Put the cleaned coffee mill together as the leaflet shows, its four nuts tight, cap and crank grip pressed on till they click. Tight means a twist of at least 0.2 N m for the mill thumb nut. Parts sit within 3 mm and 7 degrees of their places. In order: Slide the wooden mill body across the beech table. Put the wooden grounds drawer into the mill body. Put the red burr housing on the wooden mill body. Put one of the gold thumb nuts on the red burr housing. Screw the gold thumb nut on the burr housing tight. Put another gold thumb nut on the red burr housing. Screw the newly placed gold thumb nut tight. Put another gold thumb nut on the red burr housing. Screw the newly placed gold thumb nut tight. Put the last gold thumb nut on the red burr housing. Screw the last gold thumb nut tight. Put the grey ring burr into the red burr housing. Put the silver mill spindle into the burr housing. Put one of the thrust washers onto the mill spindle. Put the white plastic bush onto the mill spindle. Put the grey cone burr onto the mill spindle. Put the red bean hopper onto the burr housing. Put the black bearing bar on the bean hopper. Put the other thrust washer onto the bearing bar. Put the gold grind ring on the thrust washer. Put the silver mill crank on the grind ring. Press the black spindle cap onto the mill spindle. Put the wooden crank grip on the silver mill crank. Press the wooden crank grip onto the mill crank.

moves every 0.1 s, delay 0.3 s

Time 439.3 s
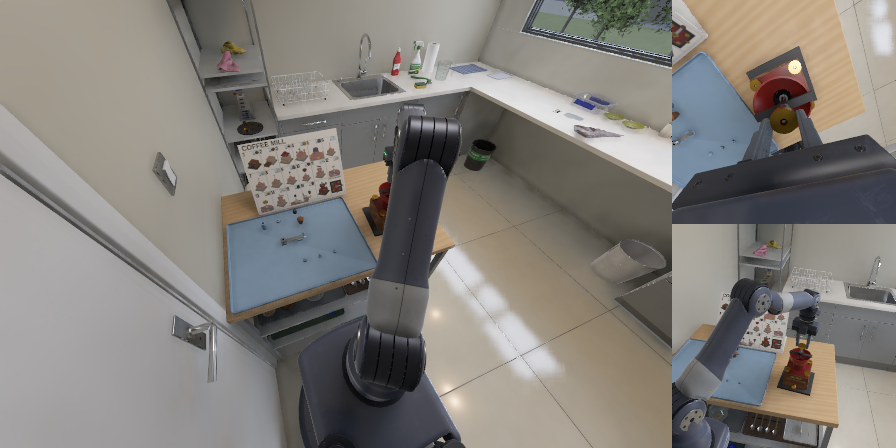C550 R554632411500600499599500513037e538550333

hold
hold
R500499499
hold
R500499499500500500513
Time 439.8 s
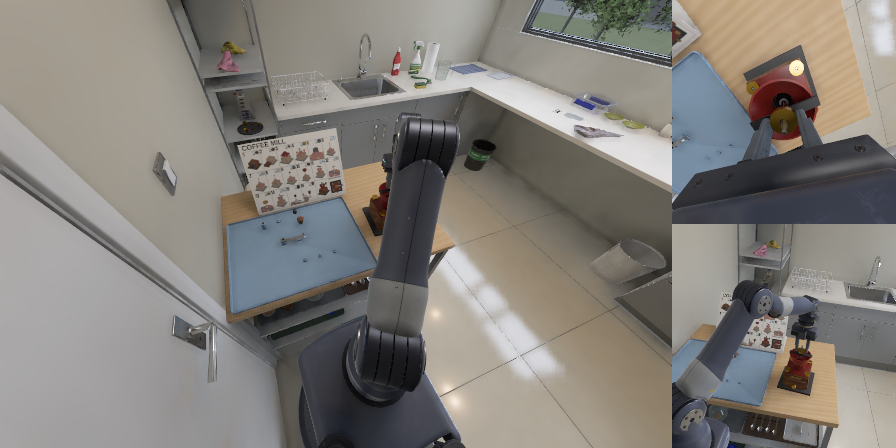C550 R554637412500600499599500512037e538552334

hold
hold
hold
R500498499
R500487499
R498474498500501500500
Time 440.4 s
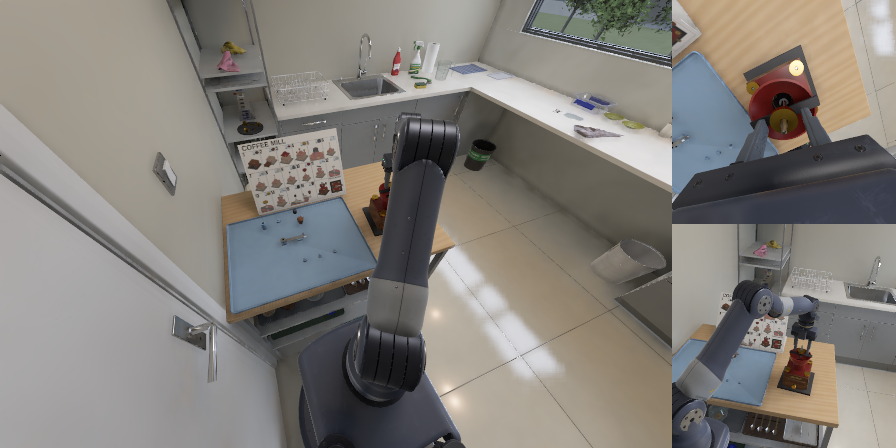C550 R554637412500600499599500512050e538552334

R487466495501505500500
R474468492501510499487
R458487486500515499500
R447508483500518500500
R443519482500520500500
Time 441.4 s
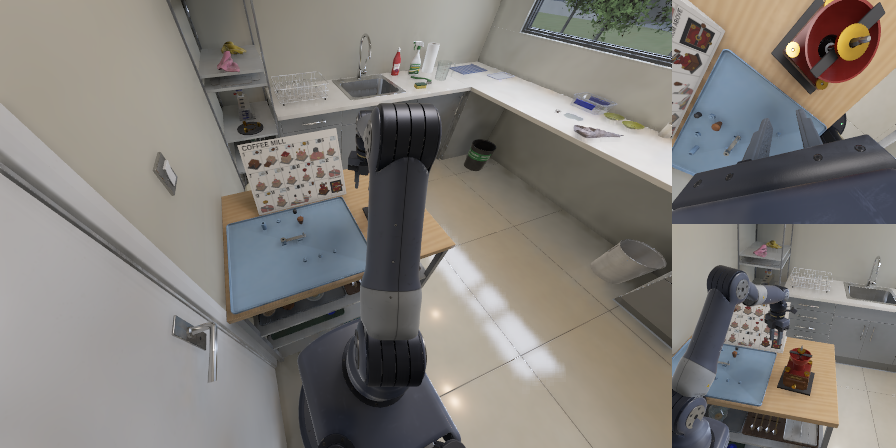C550 R518634400500600499595499468037e522541324

R445525482501520500500
R446525483500520501500
R444526482500520501500
R445525482501520500500
R445525482501520500500
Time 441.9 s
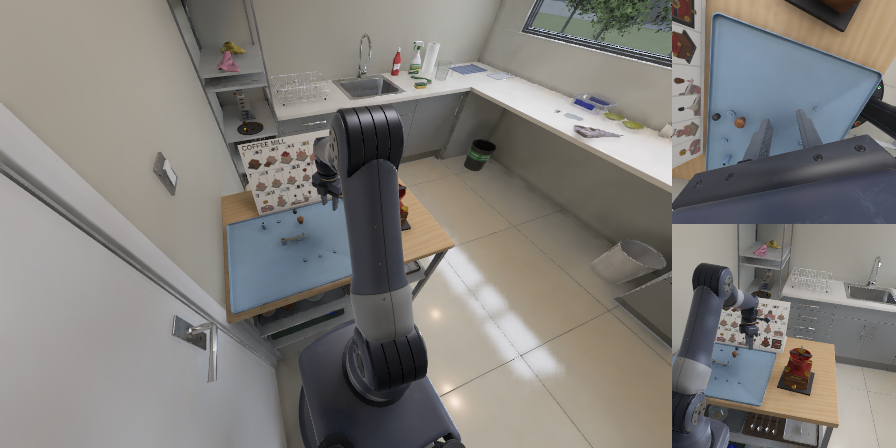C550 R491647391501600500578499438037e511542324

R446525482500520501500
R449524483500519501500
R454521485501517501500
R465515488501513501500
R478510492500508501500
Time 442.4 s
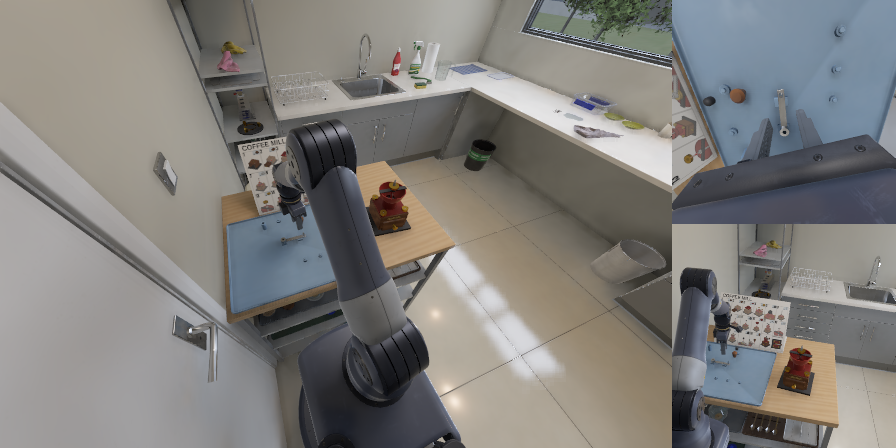C550 R458663381501600499547499412037e491551326

R491504496500504501500
R498500499
hold
hold
hold
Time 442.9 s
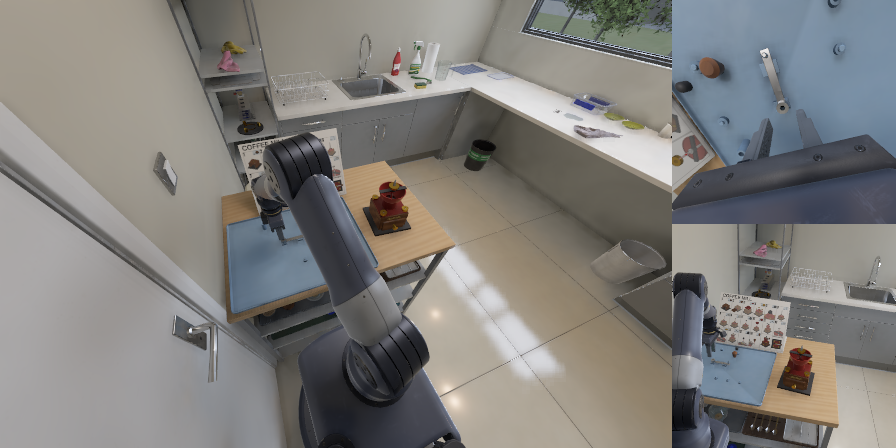C550 R447668377500600500533500406037e485555326

hold
R502499500
R503499500
hold
hold
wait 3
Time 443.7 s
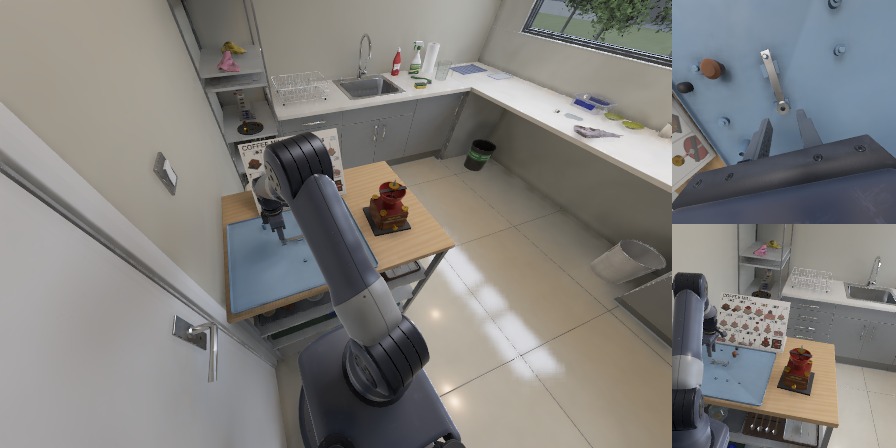C550 R447668377500600500534500406037e485555326

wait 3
R501510500
R502520500500500499500
R502523500
R501520500
R501517499
R501512499
R501506499
hold
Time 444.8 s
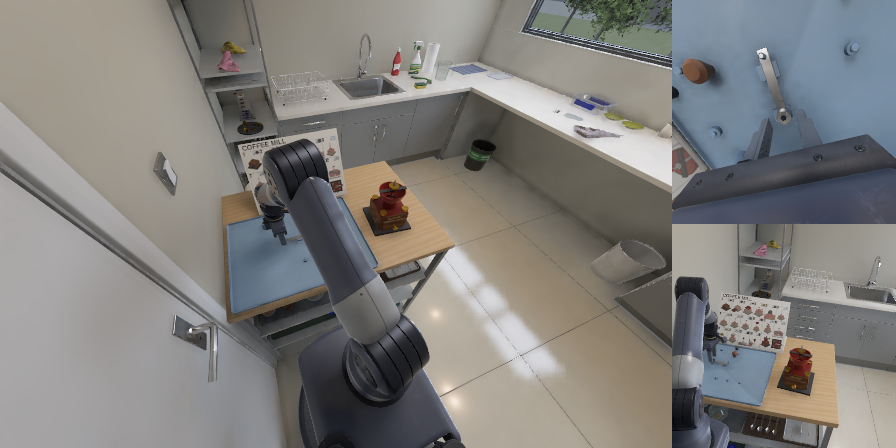C550 R448678378501600500534499406037e482561330

hold
R501499499500500500472
hold
R501499500
hold
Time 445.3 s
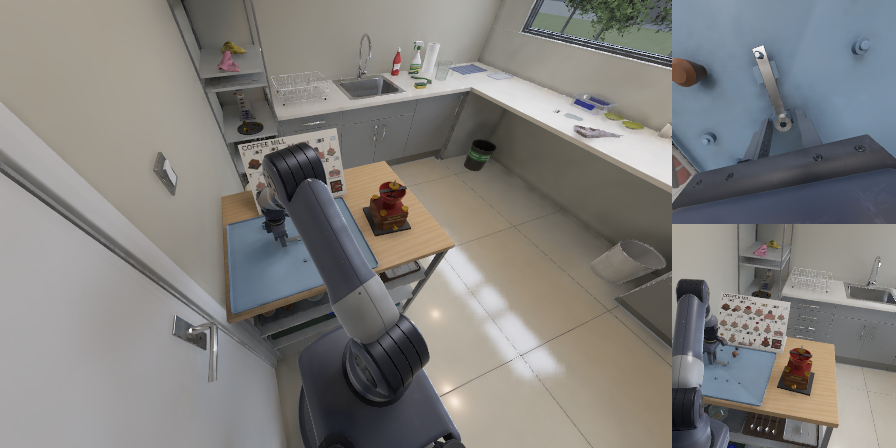C550 R448680378501600500534500406032e482562330

hold
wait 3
R506488501
R513476503500501500500
R527467507500502501500
R540465510500503500500
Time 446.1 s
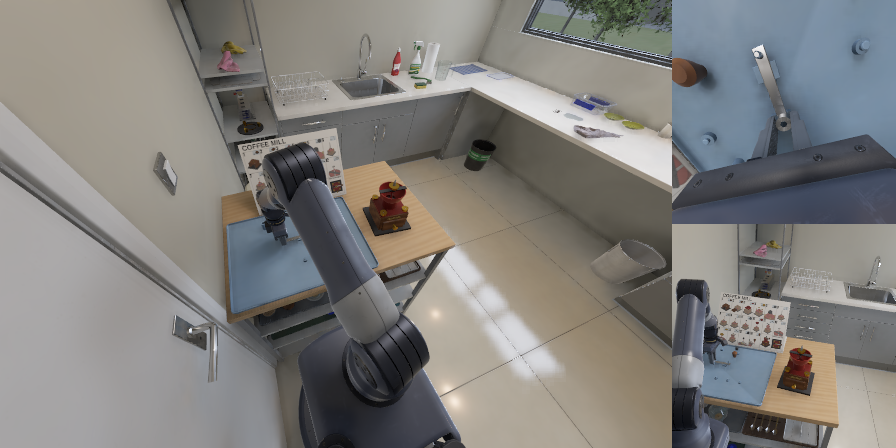C550 R449679378501600500534499406020e483561330

R549464513500503500500
R551466513500502500500
R553466514500502499500
R553466514500503499500
R553466514500503499500
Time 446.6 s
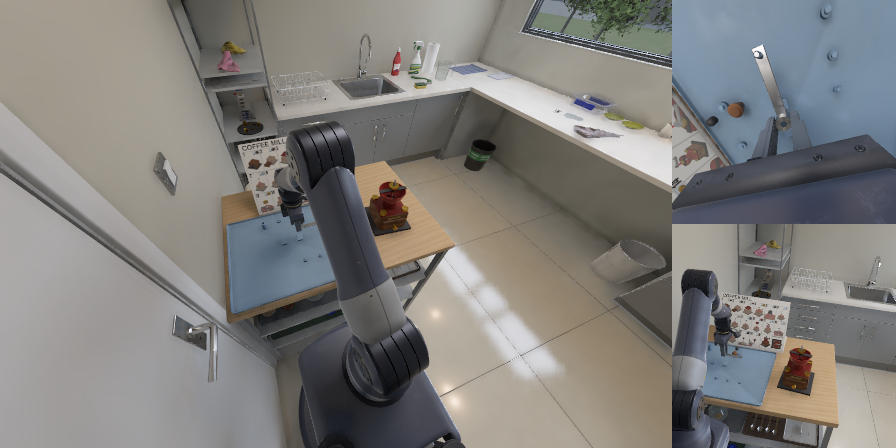C550 R470661384500600500529500404020e498548326

R553466514500503500500
R551467514500503500500
R552467514500503499500
R552467513500503499500
R552467513500503499500
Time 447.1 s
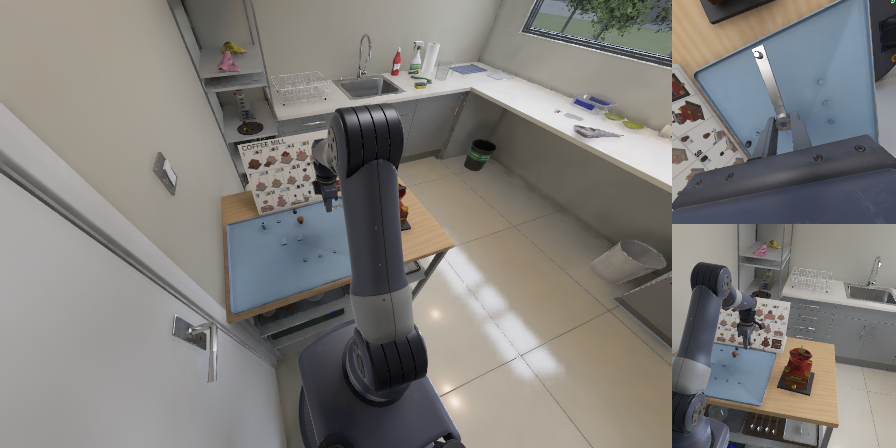C550 R498642392500600500524500403020e514541322

R551467514500503500500
R553469514500503500500
R556482514500502499500
R559493515500502499500
R556499515500503500500
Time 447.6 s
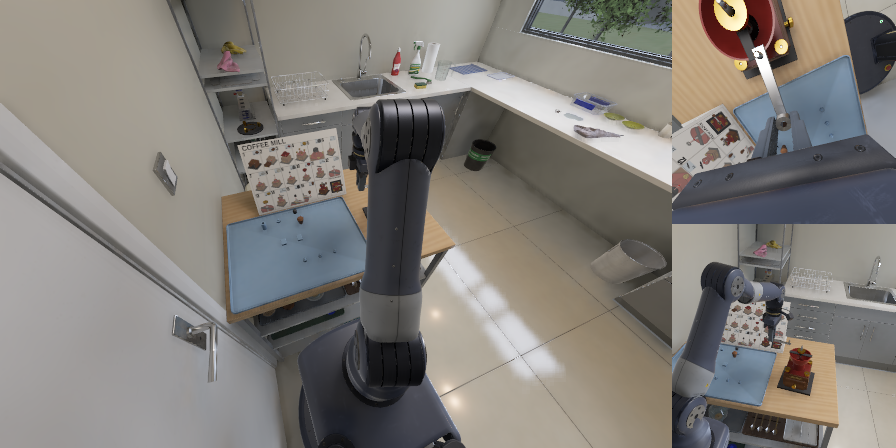C550 R524626399500600500519500402020e523539321

R552500513500503500500
R537501509
R524502506501501499500
R511501502
hold
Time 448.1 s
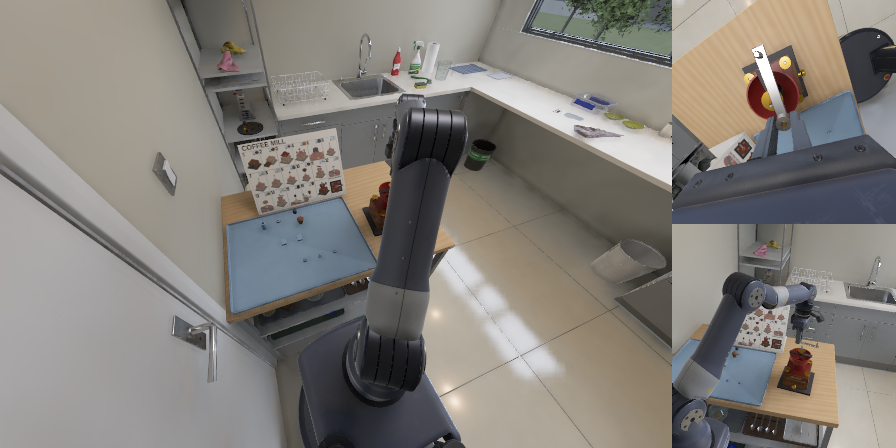C550 R554623408500600500515500401020e537546328

hold
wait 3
R499500498
hold
R499499499
hold
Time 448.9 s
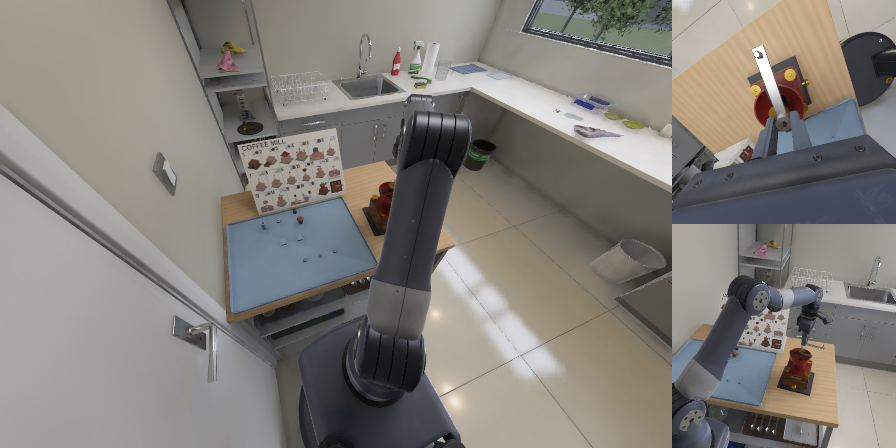C550 R557624409501600500514500401020e539547329

hold
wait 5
R495504504
R490508509
R492511507500499500500
R496510502
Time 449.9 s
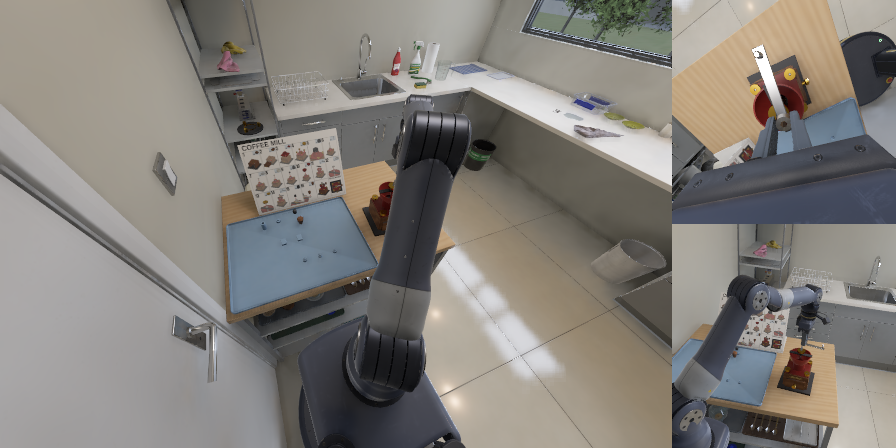C550 R556624410500600500514500401020e538547330

R499508500
R500506499
R500505499
R500504499
R500502499
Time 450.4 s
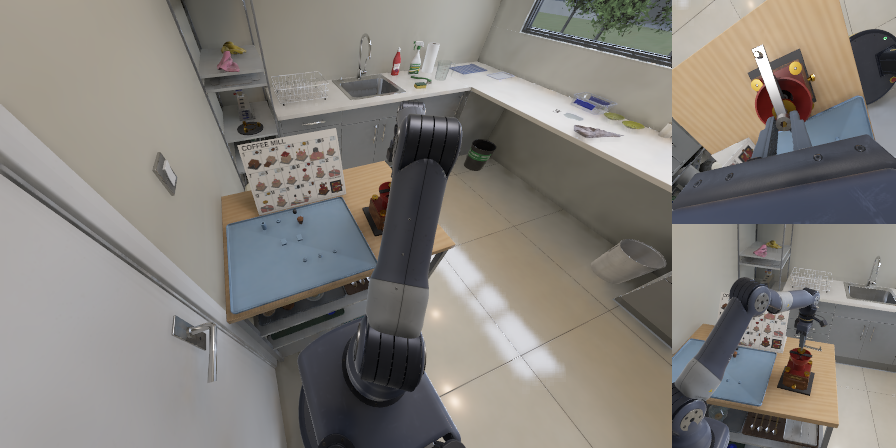C550 R554630412500600500515500401020e538549332

hold
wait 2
R500501499
R500503499
R500504499
R500504499
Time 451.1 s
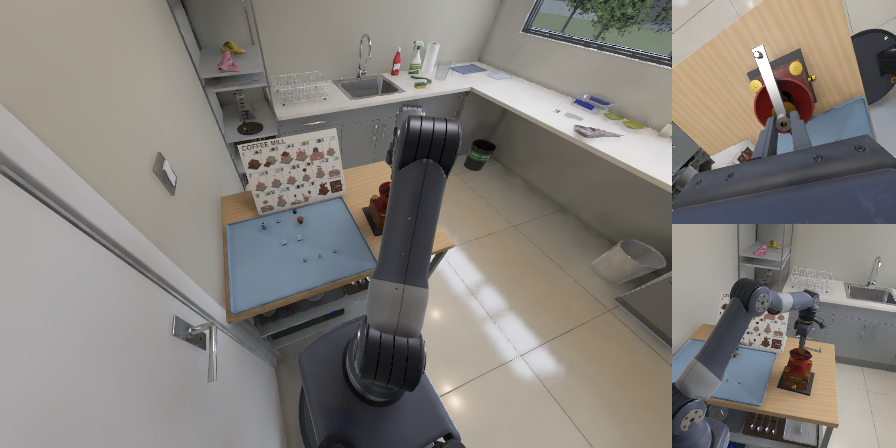C550 R554631412500600500515500401020e538550333

R500503499
R500502499
R499502499
R499503498
R499504498
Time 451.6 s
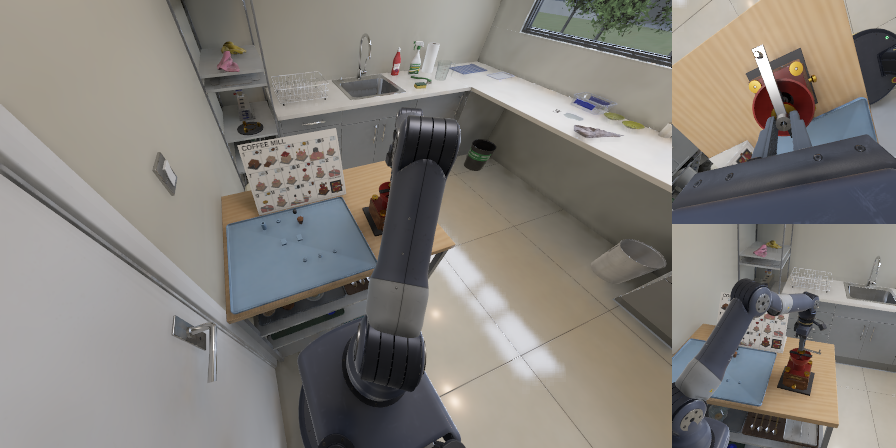C550 R554634412500600500515500401020e538550333

R500504499
hold
R500499499
hold
hold
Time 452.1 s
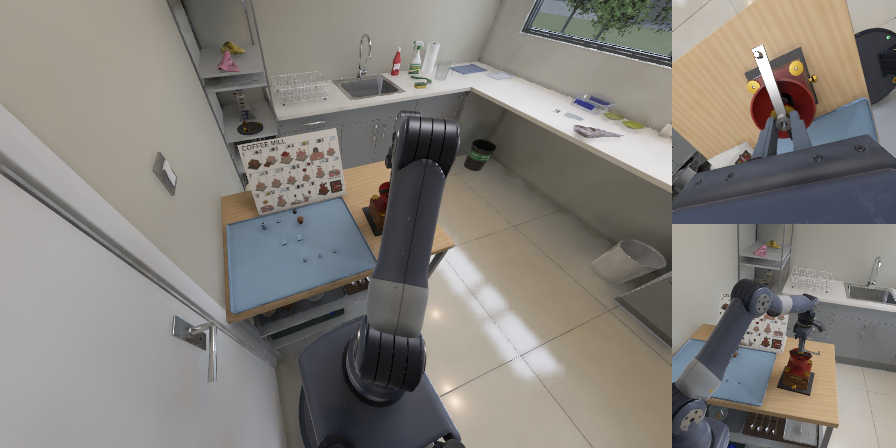C550 R554635412500600500515500401020e538551334

hold
hold
hold
R500499499500500500512
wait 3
R500495499
R500482499
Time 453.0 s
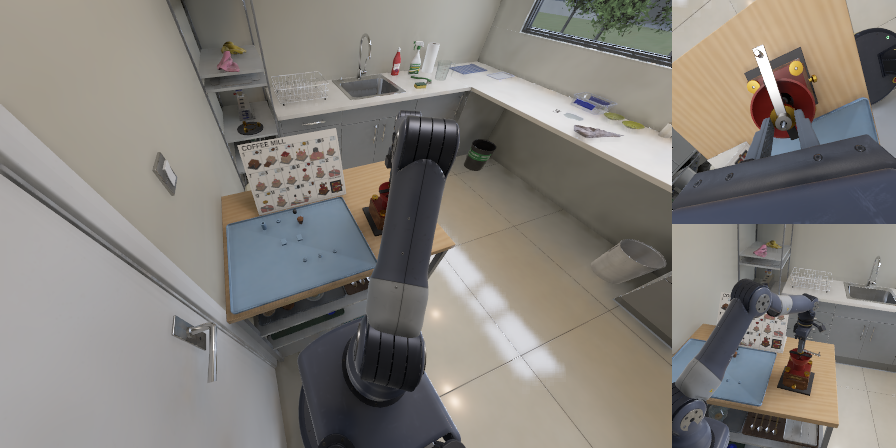C550 R554635411500600500515500401032e538551334

R494473500500497500500
R480477501500489500500
R464489502500481500500
R450507503499475500500
R444523504499473500500
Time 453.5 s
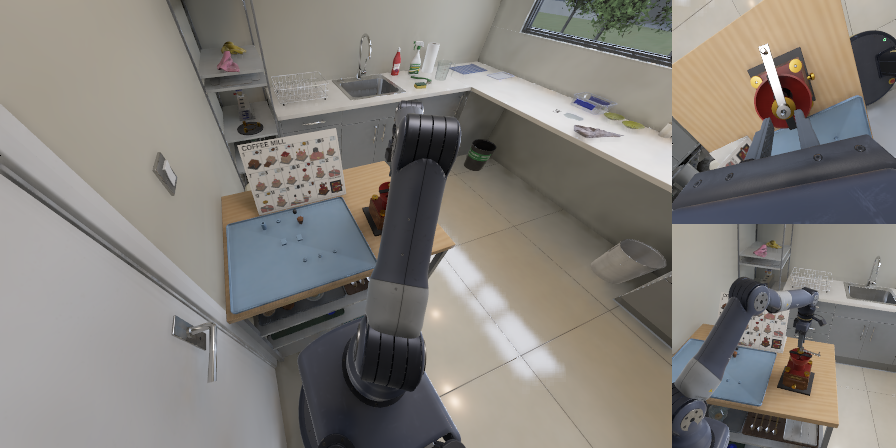C550 R550627412500600500522500402032e535548332

R442530504500472500500
R443528504500472501500
R442529503500472501500
R443528504500472500500
R443528503500472500500
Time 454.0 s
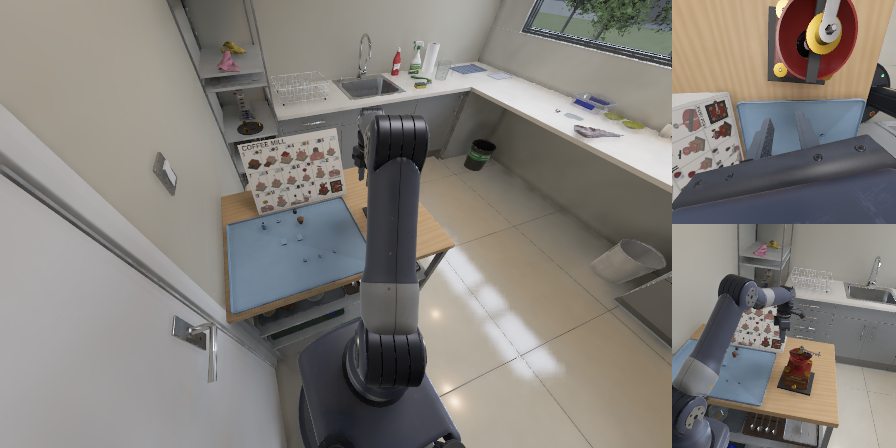C550 R523636414501600500563499422032e526550334

R443528503500473501500
R444528503500473501500
R444528504500472501500
R444528504500473501500
R444528503500473501500
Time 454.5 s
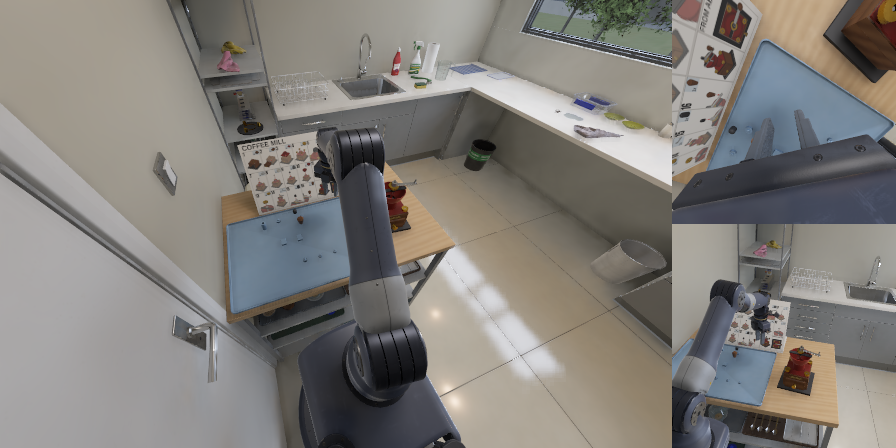C550 R488654416501600500596499471032e507562342

R448526503500475501500
R456522502500478501500
R467517501501484500500
R482509501501491500500
R492503500
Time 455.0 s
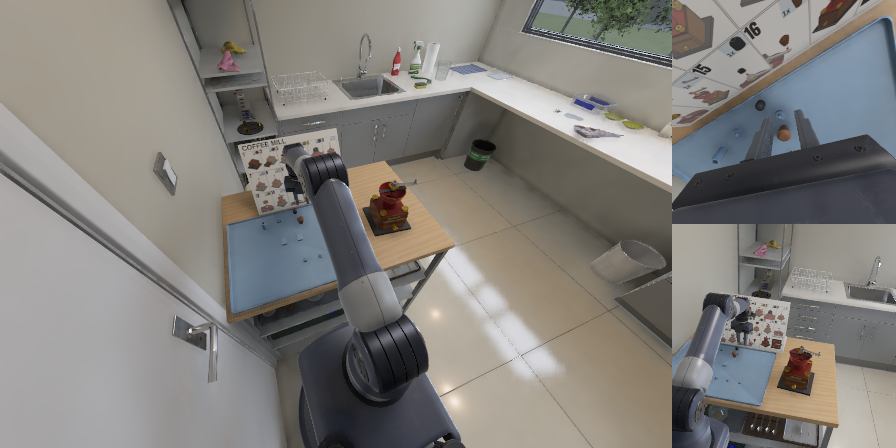C550 R459668418500600499598500520032e491580347

R499500500500499501500
hold
hold
hold
hold
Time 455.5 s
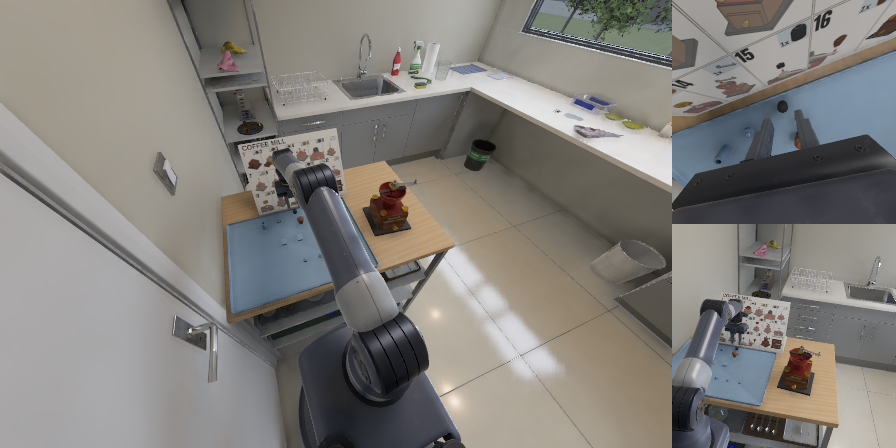C550 R454671419500600500596500528032e488584347

R502499500
hold
hold
R501499499
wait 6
R500508499
R499517500
R499520500
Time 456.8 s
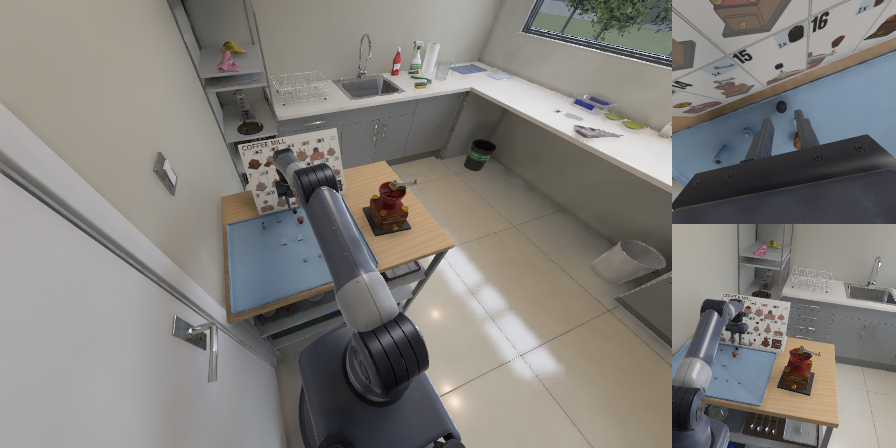C550 R454671419500600500596500528032e488584347

R499519500
R500514499
R501510499
R501505499
hold
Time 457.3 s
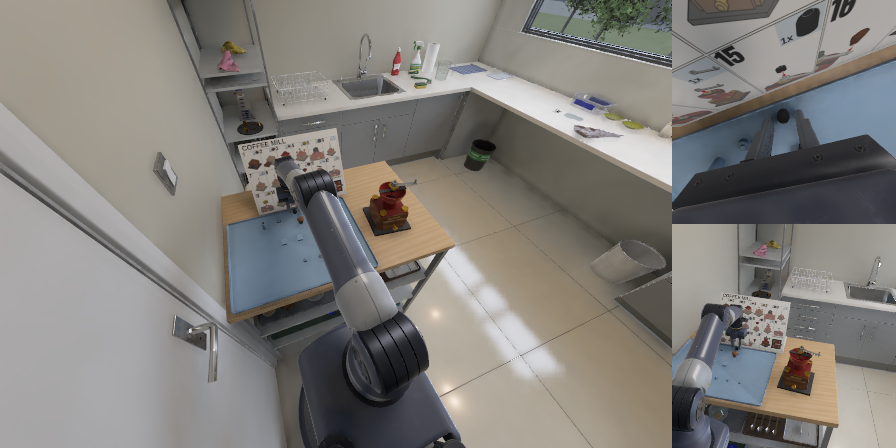C550 R454681419500600500596500528032e487590349

hold
R501499500500500500475
hold
hold
R500499499
hold
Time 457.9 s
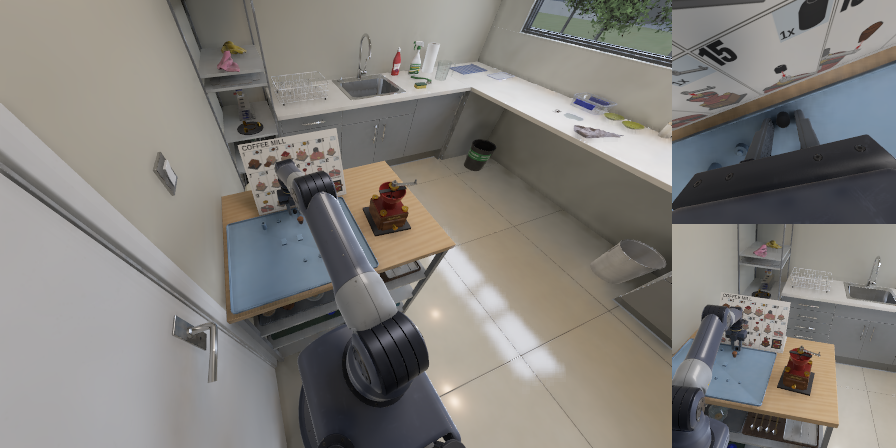C550 R454682419500600500596500528028e487591349

hold
hold
hold
R504487499
R509474499
R525465498
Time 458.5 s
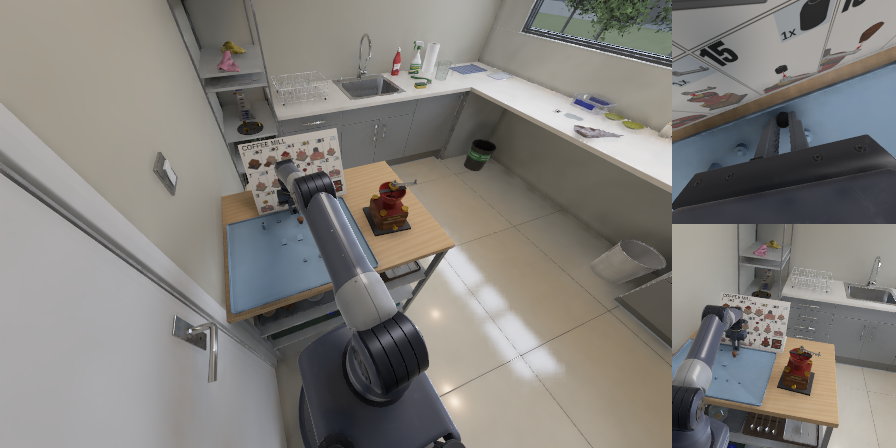C550 R453682419500600500596500528016e487591349

R541464497
R551465496
R555467495
R557467496
R555468496
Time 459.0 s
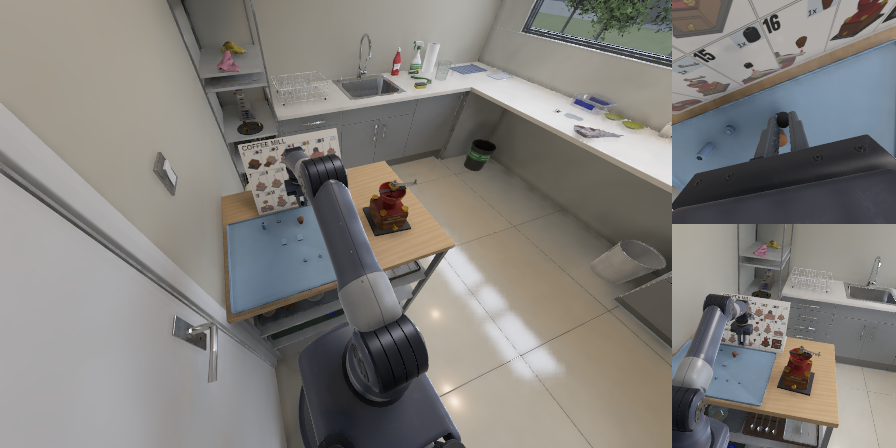C550 R469666418500600500596500528016e497573346

R556468496
R555469495
R555469495
R556468495
R556468495
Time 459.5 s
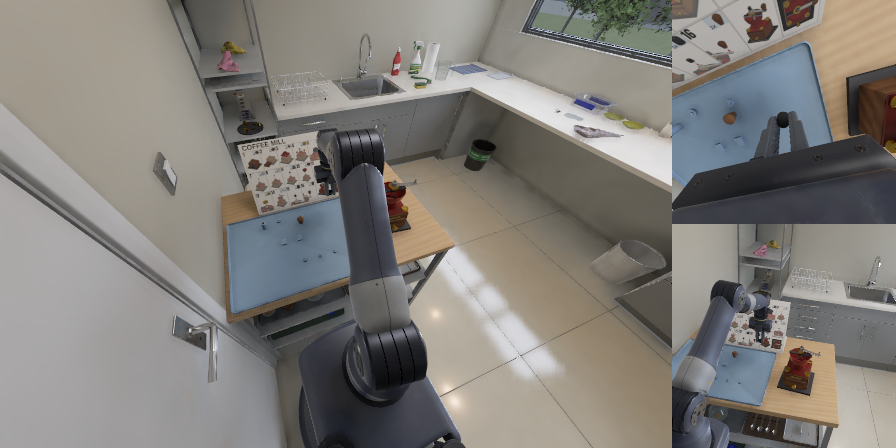C550 R500648416500600500596500528016e513557340

R555468495
R556468495
R555470495
R554474495499500500500
R550481496
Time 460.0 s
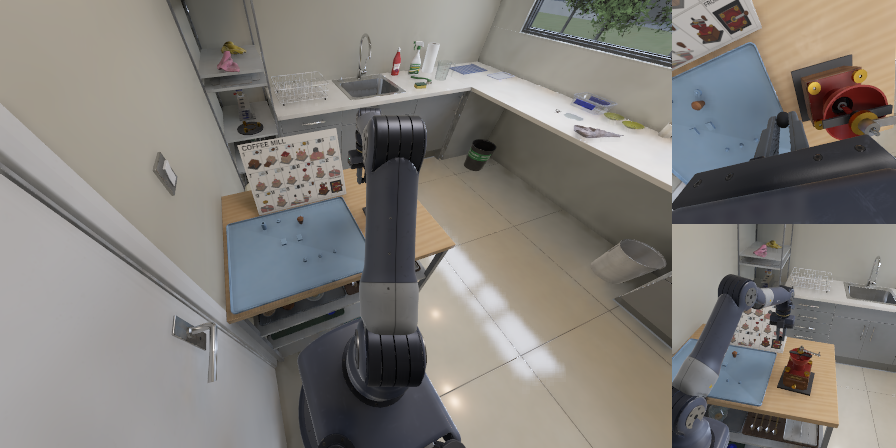C550 R530631414500600500596500528016e527549333

R537493497500500500500
R525501497
R512502498
hold
hold
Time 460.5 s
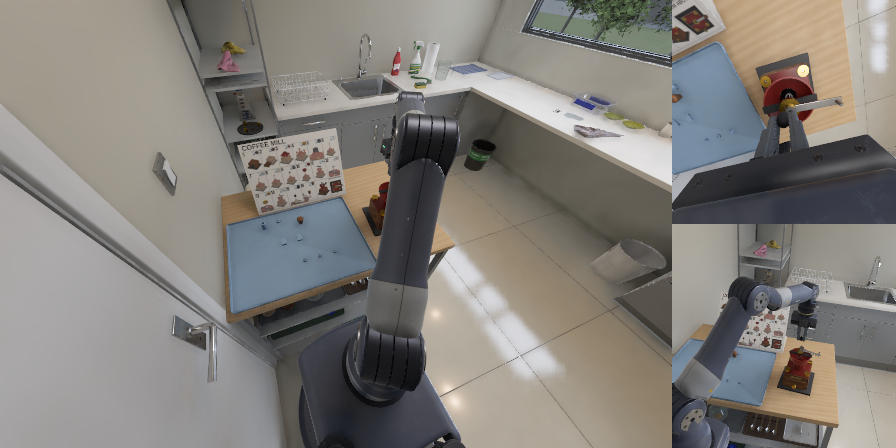C550 R553624412499600500596501528016e537549332

hold
R500500499
hold
R499500498
R499500498
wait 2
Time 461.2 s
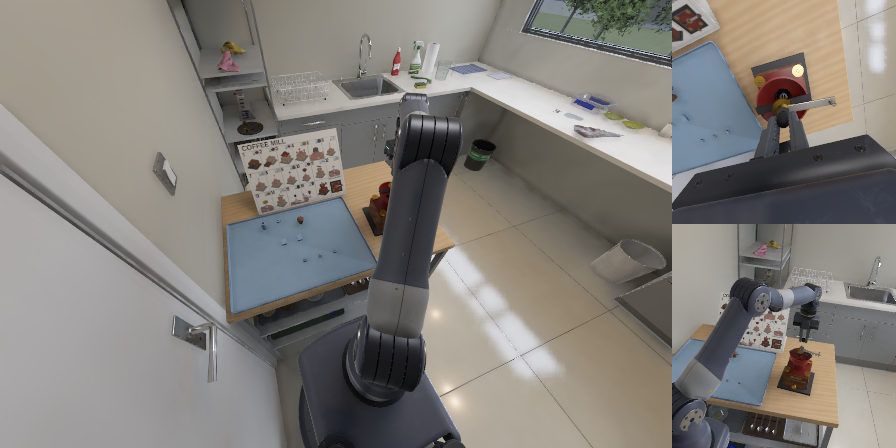C550 R554624412500600500596500528016e538549332

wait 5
R500506497
R500513494
R501512495
R501508498
R500506499
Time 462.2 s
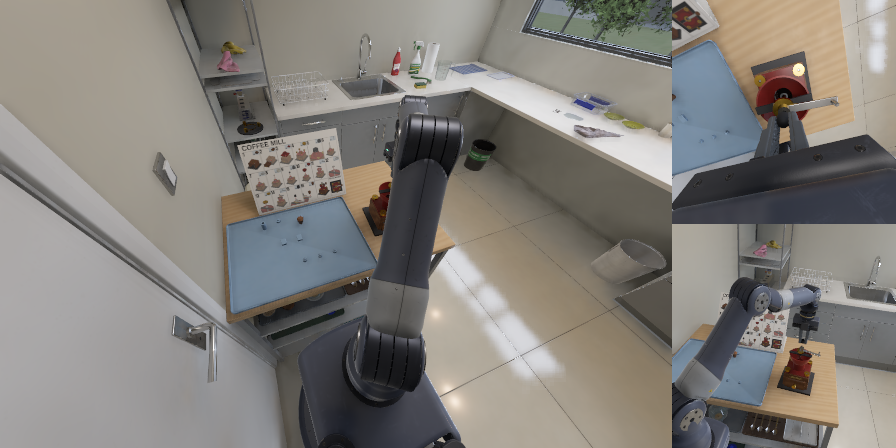C550 R554627411500600500596500528016e538549332

R499505499
hold
R500501499
hold
hold
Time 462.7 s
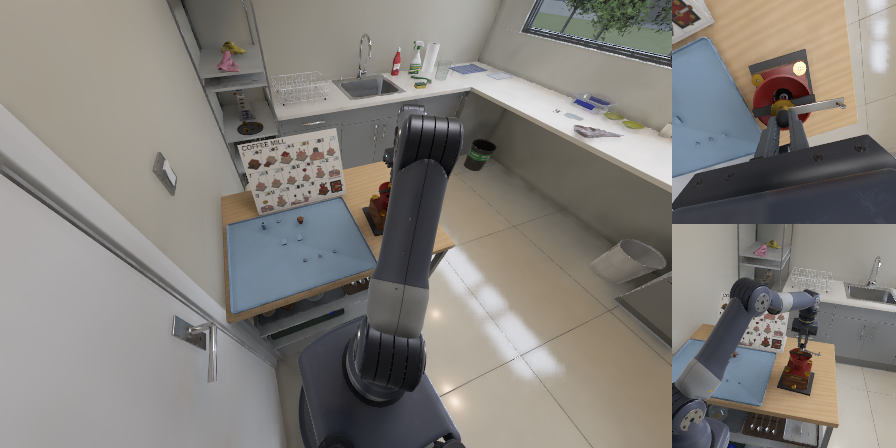C550 R554631411500600500596500528016e538549332

hold
R500500499
R500501499
R500502499
R500502499
R500504499
R500505499
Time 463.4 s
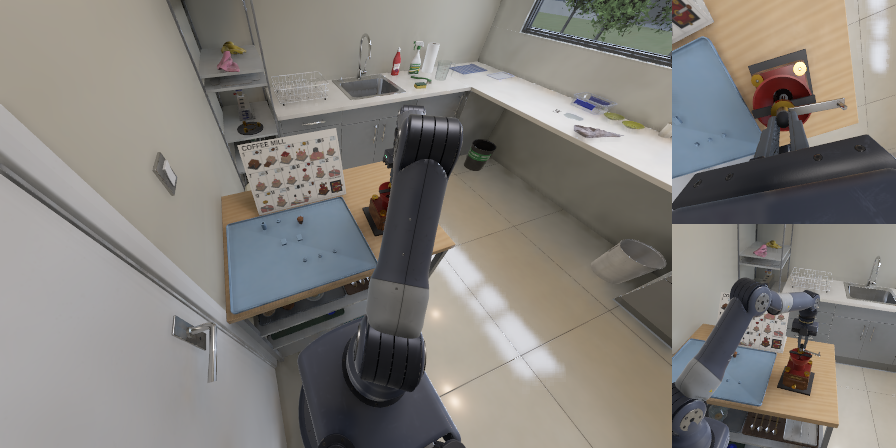C550 R554631411500600500596500528016e538550332

R500506499
R500507499
R500507499
R500508499
R500509499
R500500500
hold
